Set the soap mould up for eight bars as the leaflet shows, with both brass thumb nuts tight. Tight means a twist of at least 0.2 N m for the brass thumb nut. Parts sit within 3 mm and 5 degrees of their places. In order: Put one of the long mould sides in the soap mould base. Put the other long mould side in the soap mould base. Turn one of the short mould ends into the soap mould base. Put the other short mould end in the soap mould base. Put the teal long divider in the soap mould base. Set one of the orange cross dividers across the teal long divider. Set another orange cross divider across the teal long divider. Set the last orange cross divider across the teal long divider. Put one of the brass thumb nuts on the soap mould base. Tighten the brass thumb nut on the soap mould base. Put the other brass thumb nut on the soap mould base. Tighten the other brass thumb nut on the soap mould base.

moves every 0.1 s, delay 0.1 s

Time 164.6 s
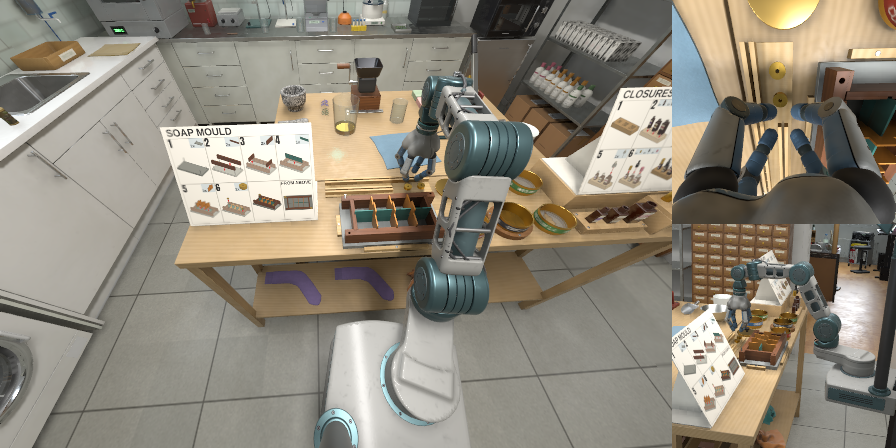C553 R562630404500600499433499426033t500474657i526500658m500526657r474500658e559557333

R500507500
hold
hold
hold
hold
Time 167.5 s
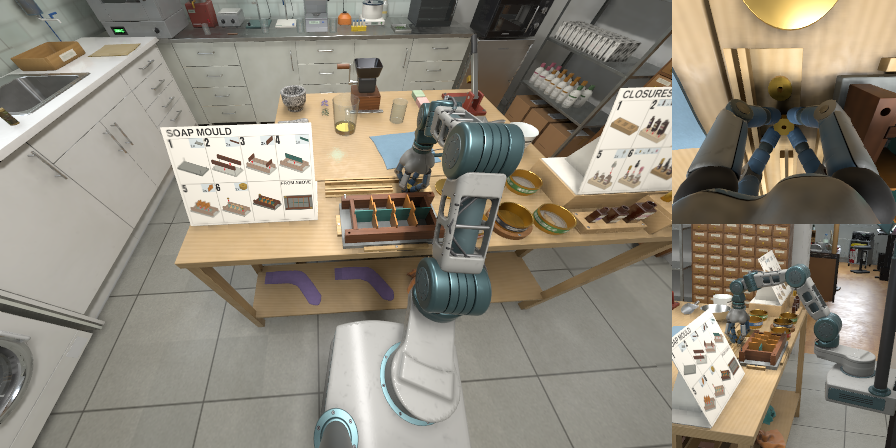C553 R565643405500600500433500426020t500481656i519500656m500520657r480500657e560558335

R497469499500499500500
R489468495502495500500
R476470489505489501500
R463474484507484501500
R455479481508481500500
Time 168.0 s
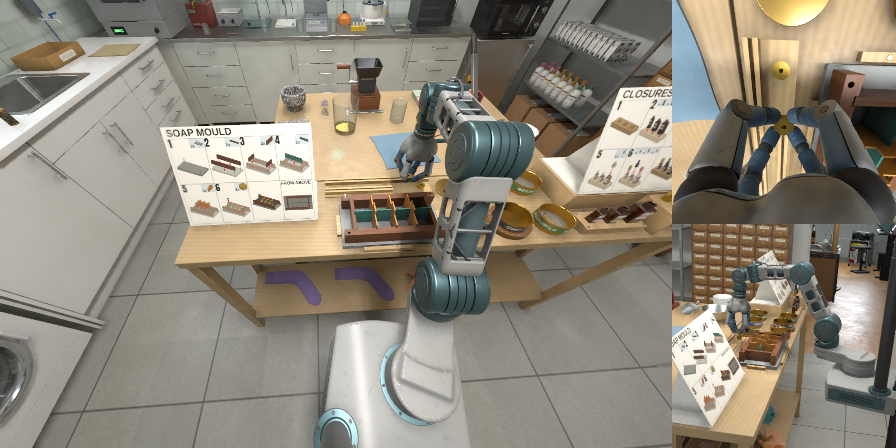C553 R558628402499600506441504419020t500481656i519500656m500520657r480500657e557552325

R451484479507479499500
R450486478505478498500
R450487478502478498500
R449489479499478497500
R448491479496478497500
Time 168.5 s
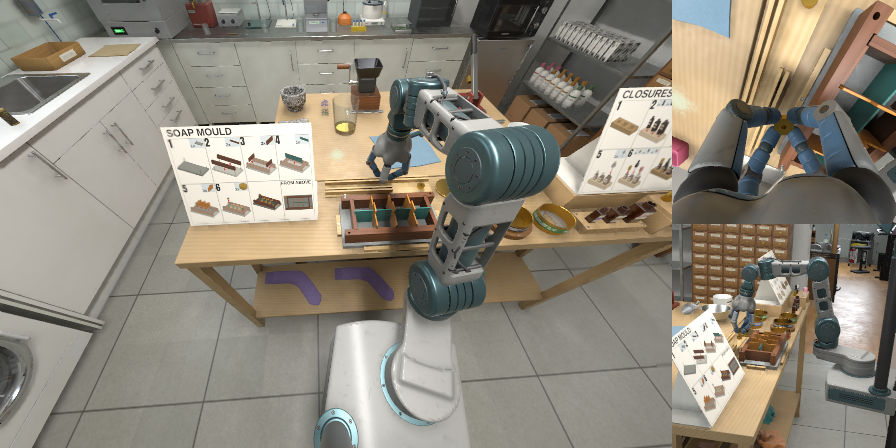C553 R532620391498599515477514404020t500481656i519500656m500520657r480500657e550547311

R448492480493477497500
R452495482491479497500
R459499484491482497500
R471503489494488498500
R487507495497494500500
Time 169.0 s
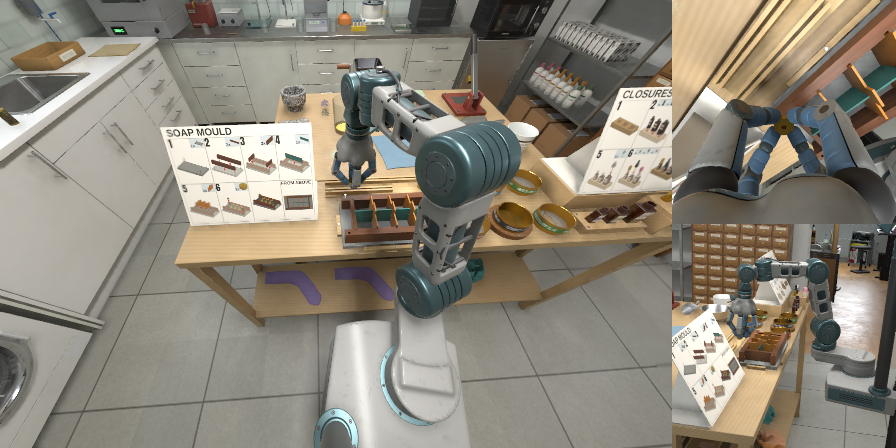C553 R507617380500600502514502401020t500481656i519500656m500520657r480500657e539549315

R497508499
R501505500
hold
hold
R501500500
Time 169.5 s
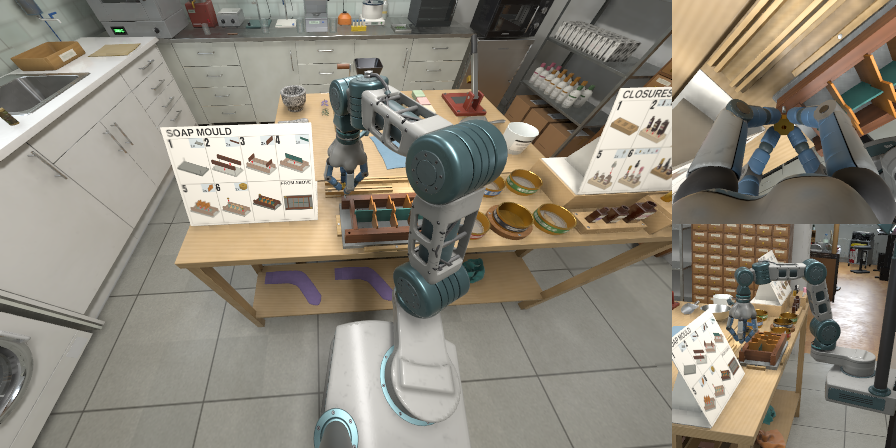C553 R505620380500600500517500401020t500481656i519500656m500520657r480500657e539549316

hold
R500500500
hold
hold
R500506501
R500512501
